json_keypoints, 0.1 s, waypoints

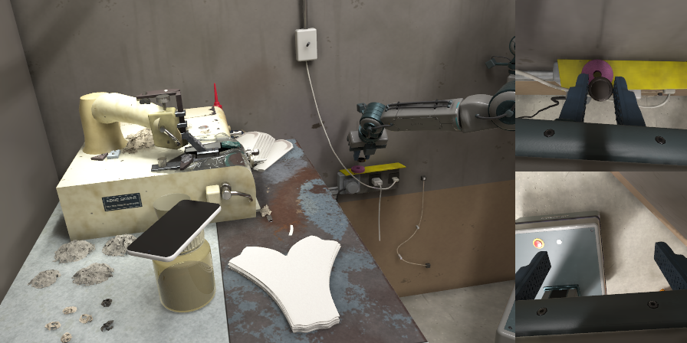R 359 -240 740, 0 0 -100, 0 -100 0, 110. L 725 78 638, 40 -46 -79, -75 -66 0, 26. Camera 117 1360 1212, 58 -71 -40, -79 -60 -8
{"right": {"points": [359.6, -240.0, 860.3, 359.3, -175.1, 740.3, 359.3, -305.1, 740.4]}, "left": {"points": [676.9, 133.0, 733.1, 708.2, 62.6, 638.2, 742.6, 92.7, 638.3]}}

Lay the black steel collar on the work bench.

{"right": {"points": [359.4, -239.0, 860.1, 359.2, -174.1, 740.0, 359.2, -304.1, 740.2]}, "left": {"points": [674.3, 135.9, 735.1, 707.5, 67.2, 640.2, 738.5, 94.5, 640.3]}}
